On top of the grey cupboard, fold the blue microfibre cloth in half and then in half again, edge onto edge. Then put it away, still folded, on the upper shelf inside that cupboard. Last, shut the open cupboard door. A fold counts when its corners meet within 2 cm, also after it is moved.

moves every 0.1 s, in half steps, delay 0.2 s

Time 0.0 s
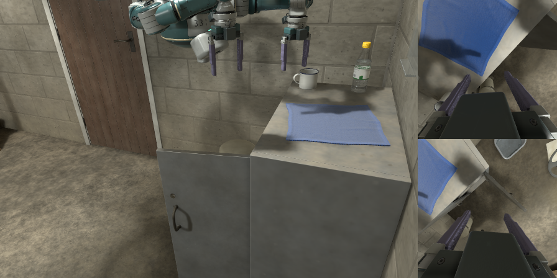C529 R508572493500600500407500463080e455528496 L573585533500600500407500463080e586532587

hold
R500506500 L500506500
R500518500e500518500 L500518500e500518500
R500536500e500536500 L500536500e500536500
R500552500e500550500 L500552500e500548500
R500556500e499552498 L500556500e500550500
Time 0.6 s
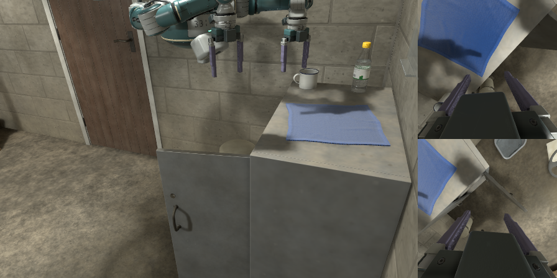C529 R508575493500600500407500463080e455529496 L573587533500600500407500463080e586533587

R500548500e499546498 L500548500e501546502
R500542500e500540500 L500540500e500540500
R500538500e500538500 L500538500e500538500
R500534500e500536500 L500534500e500538500
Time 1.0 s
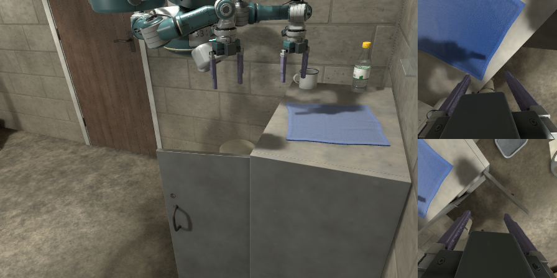C529 R508585493500600500407500463080e455538496 L573597533500600500407500463080e586543587

R500520500e501528502 Le500530500
L500506500
hold
hold
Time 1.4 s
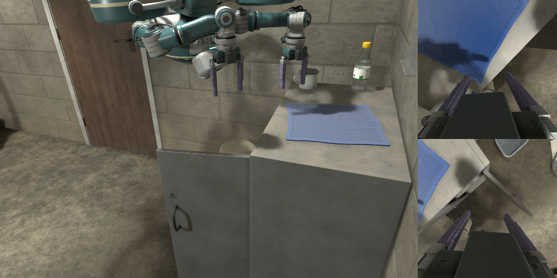C529 R508590493500600500407500463080e455545496 L572602534500600500407500463080e586549587

hold
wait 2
R503502505503502498500
R512506514507506495500
R521510527512510489500e502506499
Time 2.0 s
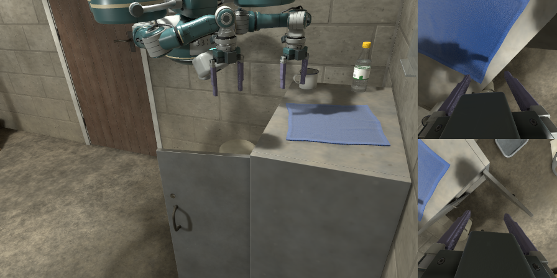C529 R508590493500600500407500463080e455545496 L573602533500600500407500463080e586550587

R533514540519516485500e499504498
R542514554528522481500e496508498
R552512568537528479500e498512501
R559506581546534478500e496518498
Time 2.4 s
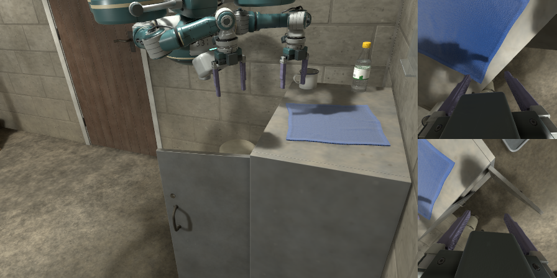C529 R512592497506600507405508469080e455546496 L573602533500600500407500463080e586550587

R565498591556542479500e496520498
R570486598564550480500e492528498
R574470600575558485500e492528498
R579452596586564491500e490528500
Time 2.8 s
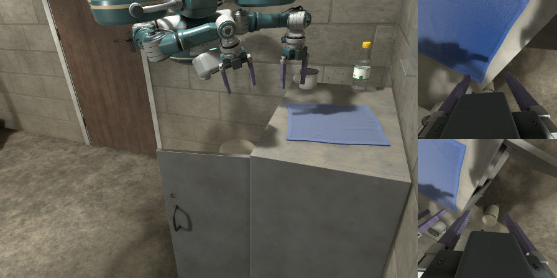C529 R523593512524592532404526496080e454549495 L573602533500600500407500463080e586550587

R579440582598568498500e490532500
R579426565607572506500e488534501 L500500500
R576420540614574514500e488534501
R575422514622574522500e487534502
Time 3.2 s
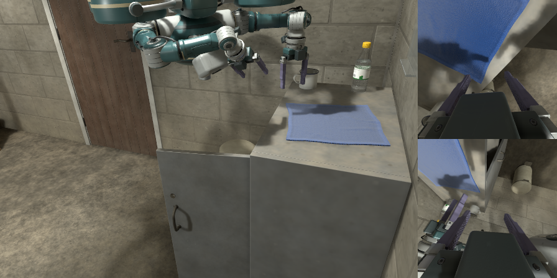C529 R538585531548564560415519548080e453554495 L573602533500600500407500463080e586550587

R574430480631576528500e490534502
R570448454636574535500e491534504
R567462442637568539500e499526506
R562482442636562542500
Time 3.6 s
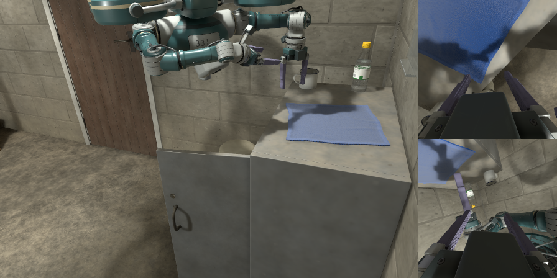C529 R552570535575521563450456574080e452560496 L573602533500600500407500463080e586550587

R557506441636558545500
R546538439632556547500
R531566442623556548500
R516594450616556551500
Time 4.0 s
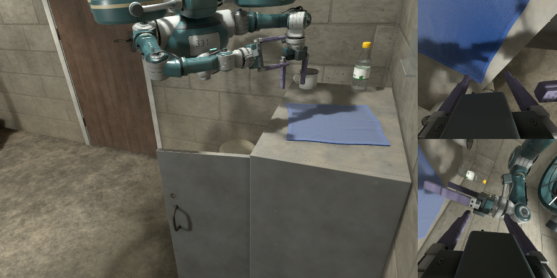C529 R564566524594500533495401516080e453564497 L573602533500600500407500463080e586550587

R501610463606554551500e516506509
R485618474594554552500e517500507
R471616486582550548500e515500507
R461612496571548546500e512502506
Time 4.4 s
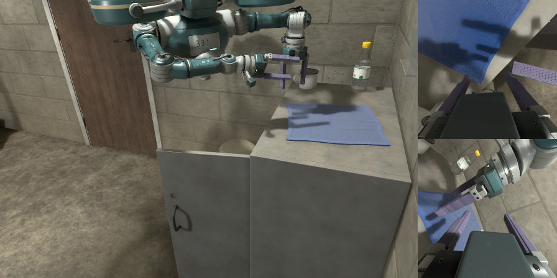C529 R568582514598519503517423439080e456567499 L573602533500600500407500463080e586550587

R458596502562542540500e509504506
R465570512558534531500e508504504
R475546517552526520500e502506503
R484528519542520512500e501504502
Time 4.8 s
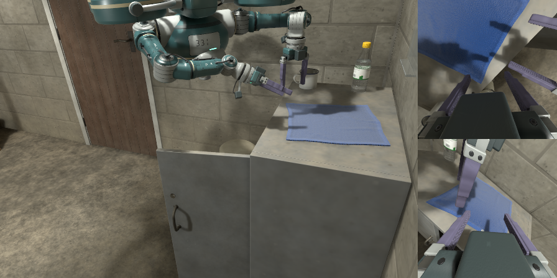C529 R562604513586550491508467406080e458567500 L573602534500600500407500463080e586550587

R489518512530516508500e501502502
R493510507518510505500
hold
hold
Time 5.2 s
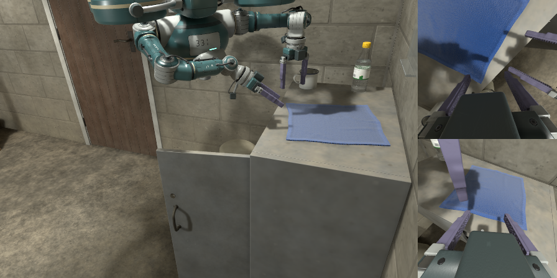C529 R558611516579561494495497400080e458568501 L573602533500600500407500463080e586550587

hold
R507504500500498500493 L511502495498496497500
R514512500500498500475 L524504489493492493492
R529524500 L543508478486486487500
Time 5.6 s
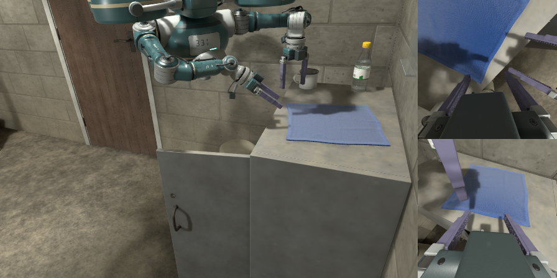C529 R557611516579561495494500400080e458569501 L573602533500600500407500463080e586550587

R540536499498500501460 L557510470481482484486
R547542497498500501464 L567512463479480480500
R547540497500500500466 L570512464476478480483
R535532498 L571512463476476480500
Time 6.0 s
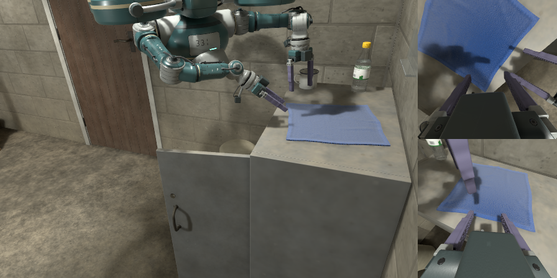C529 R564616516578562495494500400060e462570504 L581604529509599491411504454073e586550588

R523520498 L573510464476476480494
R510510498 L570510464478478479500
L570510464477478477495
L570510464475478478500
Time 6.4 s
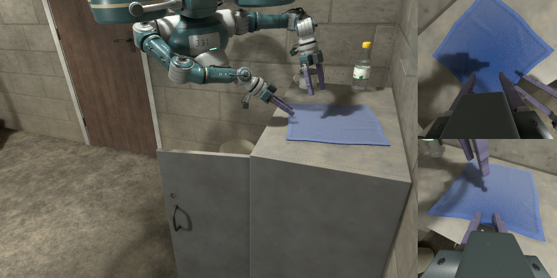C529 R570622516579562496494500400030e469572509 L595606522524595479421507440055e586551590

L570510464476478480494
L571510466476478480500
L571510466478478479494
L571508466478476479500
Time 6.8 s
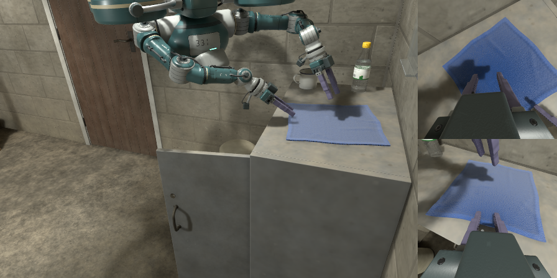C529 R570622516579562496494500400030e470572510 L609608515541586470432508427044e586553589

L569508467478476479495
L569508467476478480500
L569510467476480480497
L568520468481482484500e492518460
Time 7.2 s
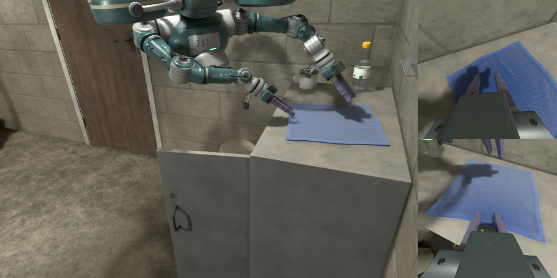C529 R570622516579562496494500400030e470572510 L623610509557575466445505417033e586557584

L563532468486486487500
L560542468
L556550471
L543542478
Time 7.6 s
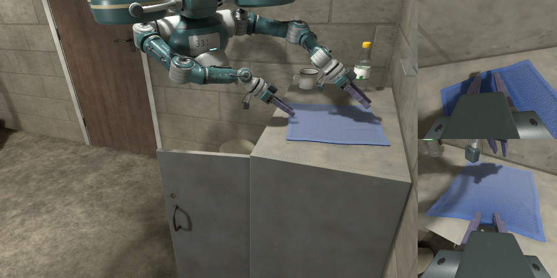C529 R570622516579562496494500400030e470572510 L636615503568565465454500411030e584561577

L529530485
L513516491
hold
hold
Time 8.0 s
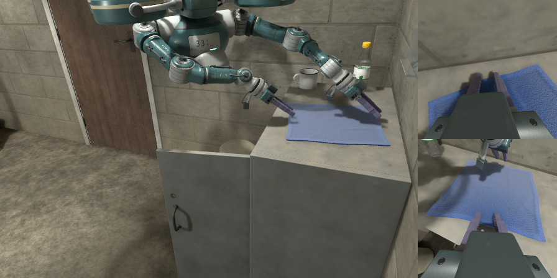C529 R570622516579562496494500400030e470572510 L644622499568564465455500411030e580565568

hold
R500502500
R500510500 L501508502
R501522502 L501516502
R499530503 L500518500
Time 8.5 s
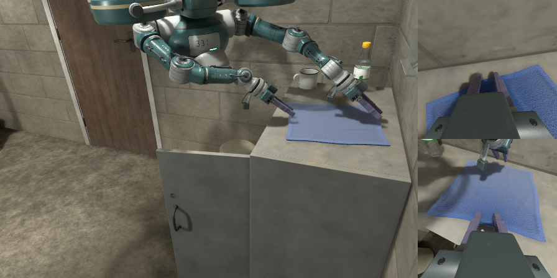C529 R570622515579562496494500400030e470572510 L644622498568564465455500411030e579566566

R498530501 L499512498
R499522498
R500512500 L500500500
R500508500 L501500502
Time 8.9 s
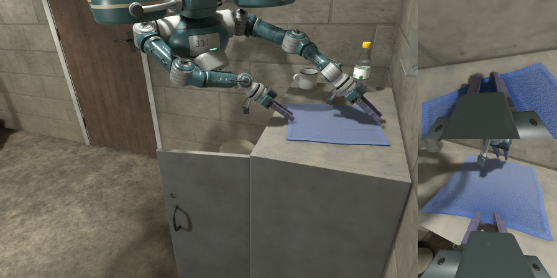C529 R570628516579562496494500400030e470575511 L644625498568564465455500411030e579567565

R500508500 L501502502
R500508500 L500504500
hold
L500502500
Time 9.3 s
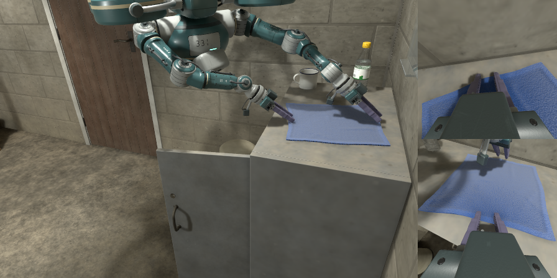C529 R570629516579561496495500400030e470576512 L644625499568564465455500411030e579567565

R498508501500502500490 L499502503500500500470
R498506501500502500490 L498502501
R498506501499500503490
R497506499499500503490
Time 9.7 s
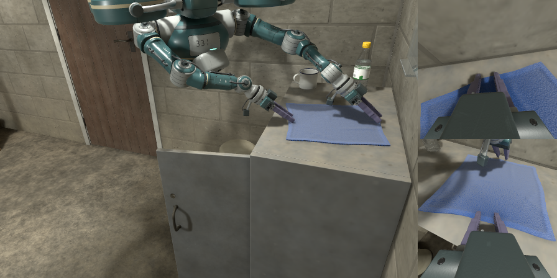C529 R570629516579561495494500400030e470576512 L644626498568564465454500411030e578568565

R497506499499500503490
R497506499501502502490
R497506499501500502493 L500502500
R497508499501500502495
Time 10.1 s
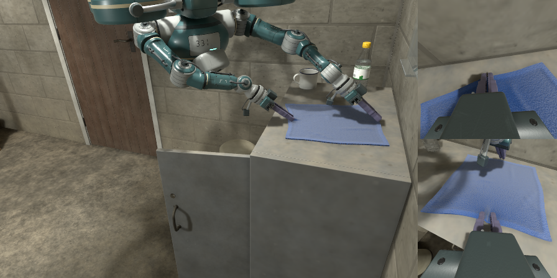C529 R570629516579561495494500400011e470576512 L644626498568564465455500411000e578568565

L500504500
hold
R496506498 L498504501
hold
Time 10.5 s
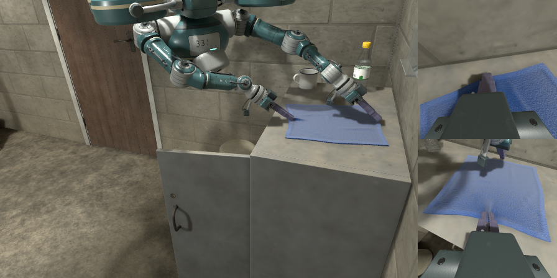C529 R570629516579561496494500400005e470576512 L644626498568564465455500411000e578568565

L498504501
hold
L499504498
R498508497 L499504498
